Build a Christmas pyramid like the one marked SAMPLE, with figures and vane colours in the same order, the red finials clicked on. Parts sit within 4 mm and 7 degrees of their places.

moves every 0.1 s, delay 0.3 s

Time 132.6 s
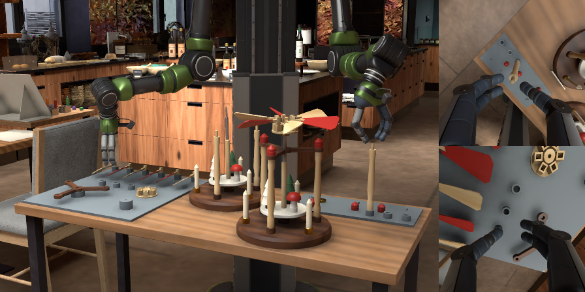C512 R407607723500600493505493400029t500476646i512522647m488522646e479534756 L603575647512599503405512471026t500522645i512479647m488478646e601530735

L499522501500499500500t500498500i500502500m500502500
L500521501m500501500
L500518501
L500511501500500500500
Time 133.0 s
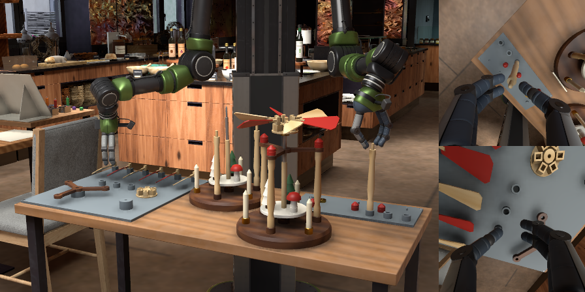C512 R407607723500600493505493400029t500476646i512522647m488522646e479534756 L602581647512599504405512471021t500519645i512481646m488481646e601530736

hold
hold
Lt500496500i500504500m500504500
Lt500495500i500505500m500505500
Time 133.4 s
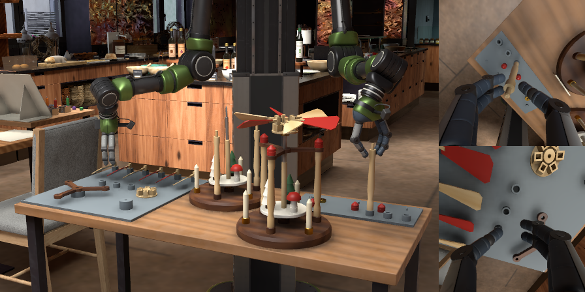C512 R407607723500600493505493400029t500476646i512522647m488522646e479534756 L602586647512599504405513470022t500520645i512481647m488481647e601530736

Li500505500m500505500
Lt500495500i500505500m500505500
Lt500495500i500505500m500505500
Lt500497499i500503499m500502499
Lt500490495i500508496m500508496
